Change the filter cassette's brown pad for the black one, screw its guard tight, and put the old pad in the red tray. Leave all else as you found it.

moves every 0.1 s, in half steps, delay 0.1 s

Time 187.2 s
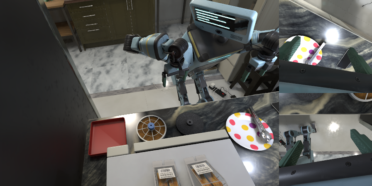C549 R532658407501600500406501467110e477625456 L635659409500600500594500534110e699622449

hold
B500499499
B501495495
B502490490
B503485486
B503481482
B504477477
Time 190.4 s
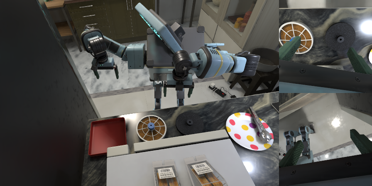C549 R436659424500600499400500508094e406626491 L532660384500600500596500473094e605625393

R480560463500500500469 L485520482500608500469e481534482
R477570459 L481526476500610500500e477536483
R476572457 L478532473500610500500e474536484
R477568459 L477536470500610500500
R479560464 L475536469500610500500
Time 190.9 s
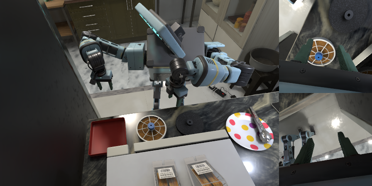C549 R430676414500600500400500508056e401632484 L527666378500600500528500404056e599635388

R484548473 L475536469500608500500
R490532481 L475536469498606499500e470528493
R495518490 L477536470499604502500e474524495
R498506495 L476536472499604502500e474528495
L476536472500604500500e471524498
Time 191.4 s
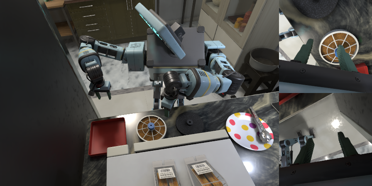C549 R427686408500600500400500509056e400634480 L520676369500600501434500425056e592644386

R500500500 L478532473500606500500e470518500
L479528475499608502500e475518499
L482524479499608502500e483520500
L487520484499608502500e481512499
L490516488500598500500e490502503
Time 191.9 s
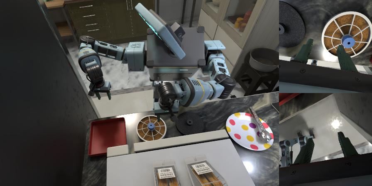C549 R427686408500600500400500509056e400634480 L515683363500600500400500504056e586648386

R500500500 L493510491500578500500e494490504
L496504494499552502500e495486502
L499504497500524500500
hold
hold
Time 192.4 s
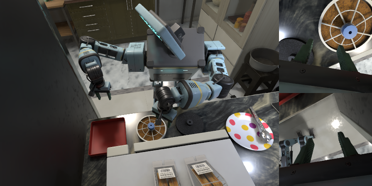C549 R427686408500600500400500509056e400635480 L513686361500600500421500561056e584647387

hold
B501500495
B502498481
B504495466
B505494461
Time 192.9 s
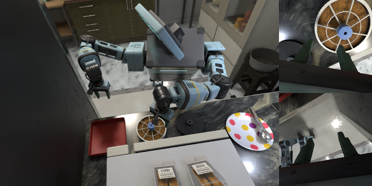C549 R422686414500600500401500514056e399635487 L506686362500600500424500565056e578647384

B505495469
B502498485
L504500499
hold
hold
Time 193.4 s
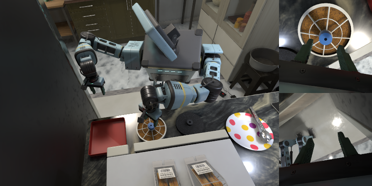C549 R416686420500600500402500520056e397635494 L497686363500600500428500569056e570647381

hold
L498532501500532500496
L496560501500558500500
L496564501500544500500
L498548500
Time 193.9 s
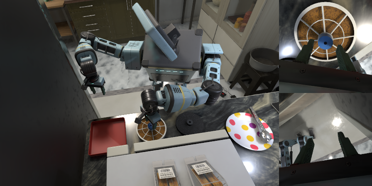C549 R416686419500600500402500519056e398635494 L496696364500600500449500586052e570653380

L500530500
L500514500500500500460
L500504500500500500460
L500502500500500500462
hold
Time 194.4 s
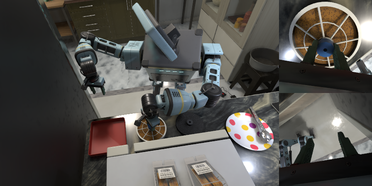C549 R416686420500600500402500519056e398635494 L496700364500600500450500587034e571656379

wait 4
L500510500
L500516500500494500500
L500518500500472500500e504500499
L500516500500442500500
L500516500500414500500
L500514502500394500500
L500510502500384500500e502500499
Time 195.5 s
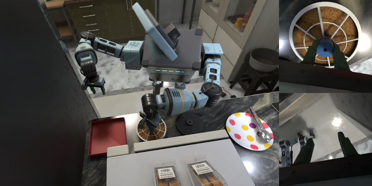C549 R416686420500600500402500519056e398635494 L496700363500600500416500554034e571655379

L500506502498380500500e500490500
L498504501498382500500
L498504501498384500500
L498504501499386498500e500496502
L498504501500386498500
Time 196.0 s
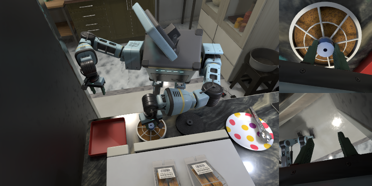C549 R416686420500600500402500519056e398635494 L497700363499600500408500460034e572654379

L496504501500384498500e498492501
L496504501500384498500
L498504501500386498500
L498504500500386498500e497490503
L498504500500384498500
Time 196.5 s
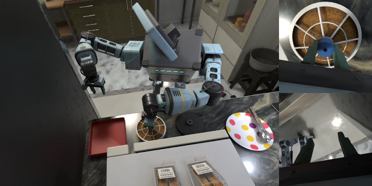C549 R416686420500600500402500519056e398635494 L496699364499600500491500400034e572652380

L499504498500380498500
L499504498500380498500e495492503
L499504498500380498500
L499504498500378498500e499490504
L499504496500378498500
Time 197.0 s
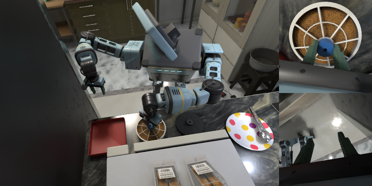C549 R416686420500600500402500519056e397635494 L496699364499600500590500456034e572649380

L499504496500378500500e497488503
L501504496500378500500
L501504496500380500500e499486504
L503504497500380500500
L503504497500378500500
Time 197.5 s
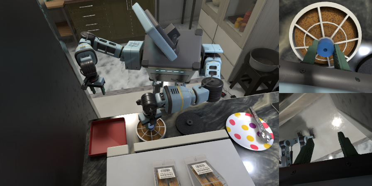C549 R416686420500600500402500519056e398635494 L496699364500600500579500562034e571646381

L503502497500378500500e499486504
L502502499500404500500
L504500499500448500500
L502500499500480500500
hold
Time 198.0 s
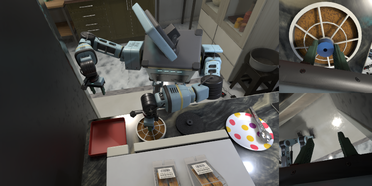C549 R416686420500600500402500519056e398635494 L496699364500600500513500599034e571643382

hold
L504500499500500500516
L504500499500508500500
L504500501500548500500
L500500500500594500500e503510497
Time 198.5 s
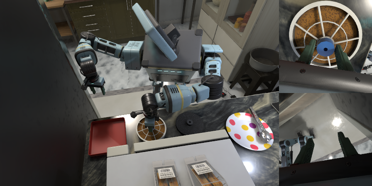C549 R416686420500600500402500519056e398635494 L497699364500600500512500599050e572644382

L500500500500616500500
L500500500500618500500e501512496
L500502500502620500500
L500500498500620500500e497508497
L500500500500620500500
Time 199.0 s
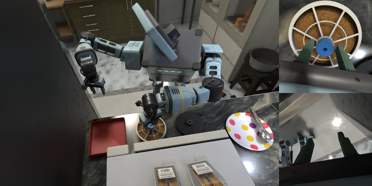C549 R416686420500600500402500519056e398635494 L496700364500600500591500542050e572647381

L500500500500620500500
L500500500500618500500e499510498
L500500500500618500500
L500500500500620500500
L500500500500620500500e499510498
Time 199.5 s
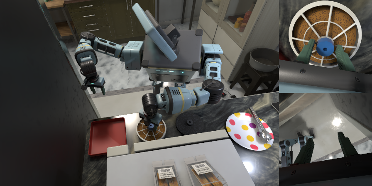C549 R416686420500600500402500519056e398635494 L496699364499600500570500429050e572651380

L500500500500618500500
Re502498500 L500500500500616500500e498502500
L500504500500614498500
L500498500500614500500
L500500500500614500500e500502498
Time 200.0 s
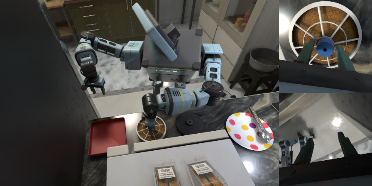C549 R416686420500600500402500519056e398635494 L496699364500600500469500405050e572653380

L502500500500614500500
L500500500500614500500
L500500500500612500500
L500500500500600500500e498502500
L500500500500580500460
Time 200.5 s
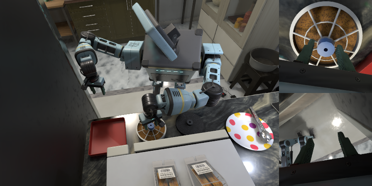C549 R416686420500600500402500519056e398634494 L497699364500600500405500470050e572654379

L500500500500550500460
L500502500500520500460
L500502500500504500465
hold
L500502500500470500500
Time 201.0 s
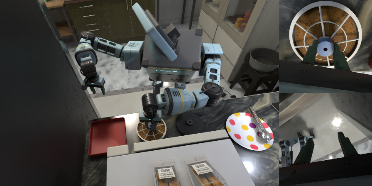C549 R416686420500600500402500519056e398635494 L497699364500600500400500510034e572654379

L500504500500424500500e502492500
L500504500500396500500
L500504500500386500500
L500504500500384500500
Re500500498 L500504500500384500500e502494500
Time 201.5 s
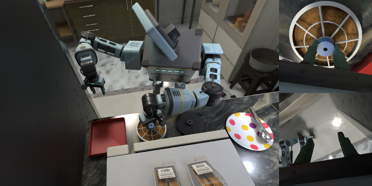C549 R416686420500600500402500519056e398634494 L497699364500600500416500445034e572653379

L500504500500386500500
L498504500500386500500
L498504500498386500500e501492502
L498504500498386500500
L498504500498384500500e501490502
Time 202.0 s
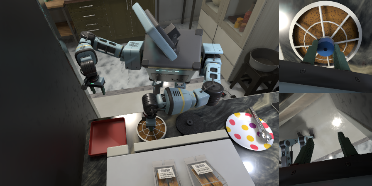C549 R416686420500600500402500519056e398634494 L497699364499600500518500402034e572651380

L498504500499382498500
L498504500499380498500e499490504
L498504500499380498500
L498504500499382498500e501490504
L500504500500380498500
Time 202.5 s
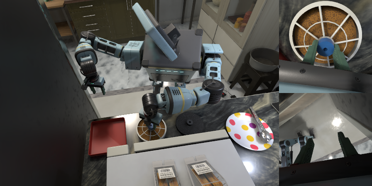C549 R416686420500600500402500519056e398634494 L497699364499600500592501462034e572649380

L500504500500380498500e497488503
L500504500500380498500
L498504500500380498500e495488505
L498504500500380498500
L500502500500386498500e497486505
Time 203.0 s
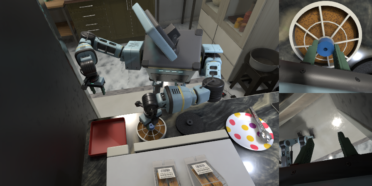C549 R416686420500600500402500519056e398634494 L497699364499600500567501574034e572646381

L500502500500406498500
L500500500500432498500
L500500500500466498500
hold
hold
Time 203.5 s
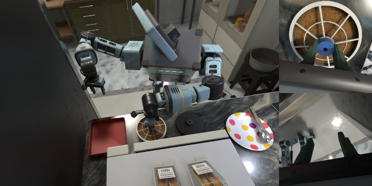C549 R416686420500600500402500519056e398635494 L497699364500600499510501599034e572644381

L500500500500500498516
hold
hold
hold
L500500500500510500500
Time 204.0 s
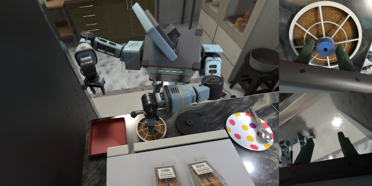C549 R416686420500600500402500519056e398635494 L497699364500600500510500599050e572644382

L500500500500554500500e502504499
L500500500502598500500
L500500500502616500500e503512497
L500502500500620500500
L500500500500620500500
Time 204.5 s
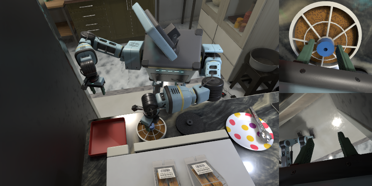C549 R416686420500600500402500519056e398635494 L497699364500600500573500569050e572647381

L500500500500620500500e500508498
L500500498500620500500
L500500500500620500500
L500502500502618500500e499510498
L500500500500618500500
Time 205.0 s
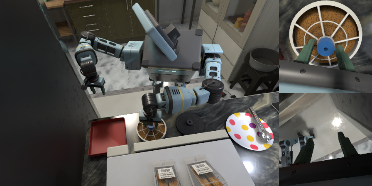C549 R416686420500600500402500519056e398635494 L496699364500600500597500475050e572649380

L500500500500620500500
L500502500500620500500e496506499
L500500500500616500500
L500498500500614500500
L500498500500614500500e496504499
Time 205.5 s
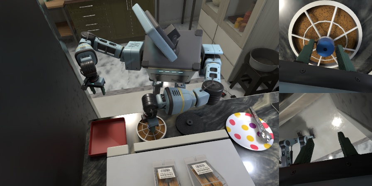C549 R416686420500600500402500519056e398635494 L496699364500600500510500401050e572652380

L500502500500614500500
L500502500500614500500
L500502500500614500500e500504498
L500500500500614500500
L502500500500614500500
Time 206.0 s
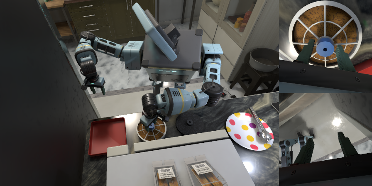C549 R416686420500600500402500519056e398635494 L496699364500600500424500435050e572653379

L500500500500600500500
L500500500500578500460e500500500
L500500500500546500460
L500500500500518500460
hold
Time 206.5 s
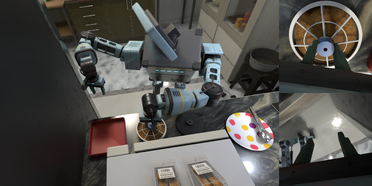C549 R416686420500600500402500519056e398634494 L497699364500600500400500510035e572654379

L500500500500498500500
L500500500500466500500
L500502500500420500500
L500502500500394500500e500496500
L500502500500388500500
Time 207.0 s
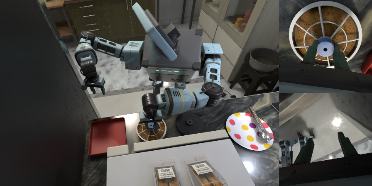C549 R416686420500600500402500519056e398635494 L497699364500600500404500471034e572654379

L500502500500386500500e500492500
L500502500500386500500
L500502500500386500500
Re500500500 L500502500500388500500e500492502
L498502500500388500500
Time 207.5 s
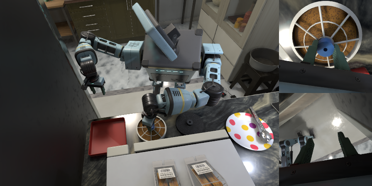C549 R416686420500600500402500519056e398635494 L497699364500600500479500402034e572652380

L498502500500386500500
L498502500500386500500e498492501
L498502500500384500500
L498502500500382498500e497490503
L498502500500380498500
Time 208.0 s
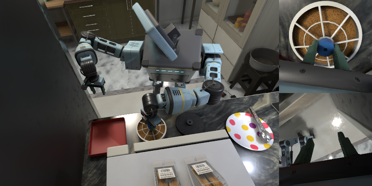C549 R416686420500600500402500519056e398634494 L497699364499600500576501435034e572650380

L498502500500380498500e499490504
L500502500500382498500
L500502500500382498500e499488504
L500502500500380498500
L500502500500380498500e495486505
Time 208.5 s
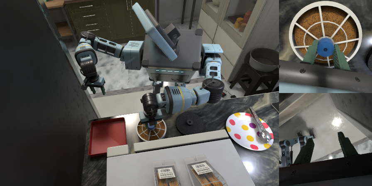C549 R416686420500600500402500519056e398635494 L497699364499600500596501529034e572648380

L500502500500380498500
L500502500500388498500
L500500500500410498500e497488505
L500498500500438498500
L500498500500468498500
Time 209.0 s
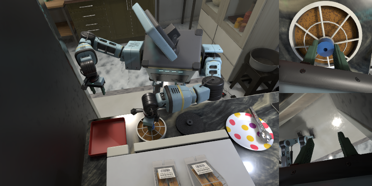C549 R416686420500600500402500519056e398635494 L497699364500600500524501597034e572644381

hold
hold
L500500500500500500516
hold
hold
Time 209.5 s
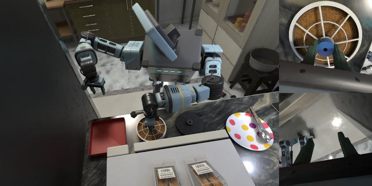C549 R416686420500600500402500519056e398635494 L496699364499600499510501600043e572644382

hold
L500500500500502498500
L500500500500536500500
L500500500500584500500
L502500499500612500500e501508496
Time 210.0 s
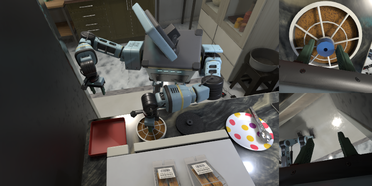C549 R416686420500600500402500519056e398635494 L496699364500600500529500596050e572645381

L500500500500618500500
L500500500500618500500
L500502500500620498500e499514498
L500500498500620498500
L500500500502620500500e499510498
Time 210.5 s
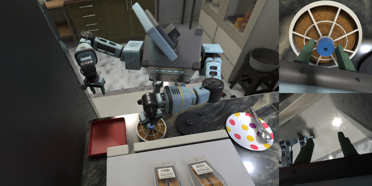C549 R416686420500600500402500519056e398634494 L497699364500600499599500517050e572648380

L500500500502620500500
L500500500500620500500
L500500500500618500500e502508499
Re498504500 L500500500500614500500
L500500500500614500500e500502500
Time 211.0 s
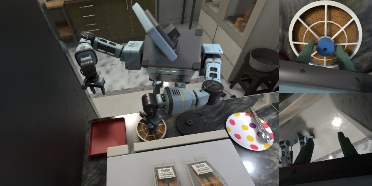C549 R416686420500600500402500519056e398634494 L496699364500600500567500426050e572651380

L501504502500614500500
L500498500500614500500
L500502500500614500500e499508498
L498500500500614500500
L500498500500614500500
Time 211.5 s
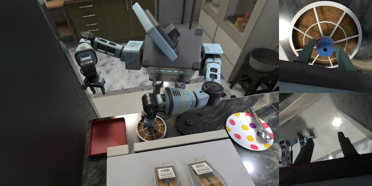C549 R416686420500600500402500519056e398635494 L496699364500600500458500409050e572653379

L500500500500614500500e498502500
L500500500500614500500
L500500500500608500500
L500500500500588500500
L500500500500562500460e502496500
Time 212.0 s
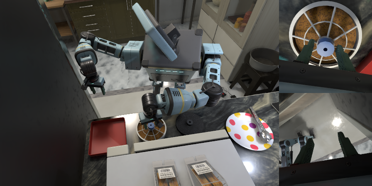C549 R416686420500600500402500519056e398635494 L496699364500600500401500489050e571655379

L500500500500532500460
L500500500500510500460
L500502500500500500490
L500502500500484500490
L500502500500442500490
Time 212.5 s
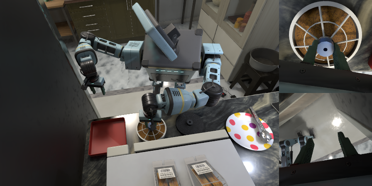C549 R416686420500600500402500519056e398635494 L496699364500600500401500510034e572654379

L500504500500404500500
L500504500500390500500e500494500
L500504500500386500500
L500504500500386500500
Re500502500 L500504500500386500500e502496500
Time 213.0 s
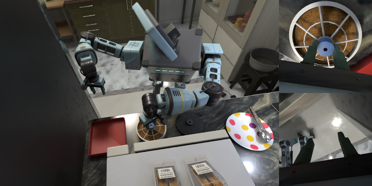C549 R416686420500600500402500519056e397635494 L497699364500600500432500427034e572653379

L500504500500386500500
L500504500500386500500
L500504500500386500500e500490502
L500504500500386500500
L498504500500384500500
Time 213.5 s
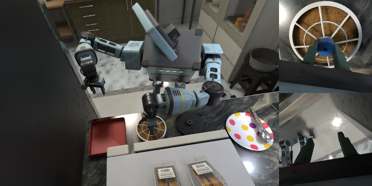C549 R416686420500600500402500519056e398636494 L497699364499600500531500405034e572651380

L499504498500382500500e500490502
L499504498500380498500
L500504498500380498500
L500504498500380498500e501492502
L500504498500380498500
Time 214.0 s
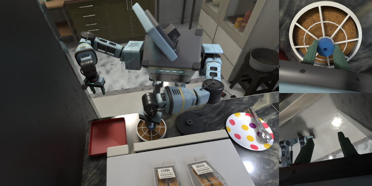C549 R416686420500600500402500519056e398635494 L496699364499600500597501474034e572649380

L500504498500380498500e499490504
L500504498500382498500
L500502498500404498500
L500502498500436498500e499490504
L502500500500466498500
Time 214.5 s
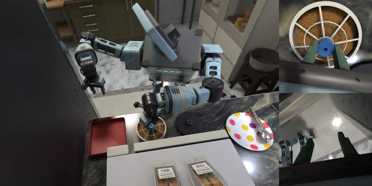C549 R416686420500600500402500519056e398635494 L496699364500600500567500574034e572646381

L500500500500486500500
hold
L500500498
hold
L500496500
L500488500
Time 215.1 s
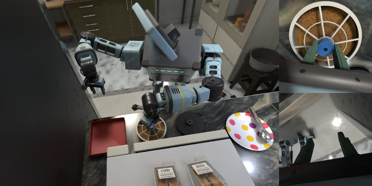C549 R416686420500600500402500519056e397635494 L496699364500600500559500581034e572646381

L500472500
L502456500
L511446499
L520444495
L526456494
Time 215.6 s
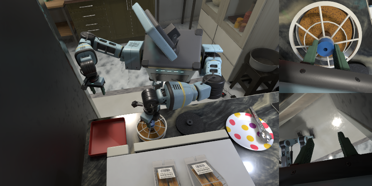C549 R416686420500600500402500519056e397635494 L498688363500600500559500581034e573640382

L524474496
L515488498
hold
L500500500
hold
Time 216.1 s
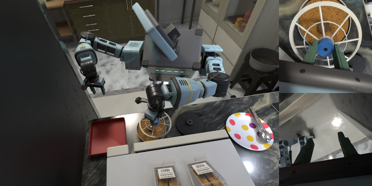C549 R416686420500600500402500519056e397635494 L502683362500600500559500581034e576639382

hold
B500502505
B501506516
B502511531
B503517544
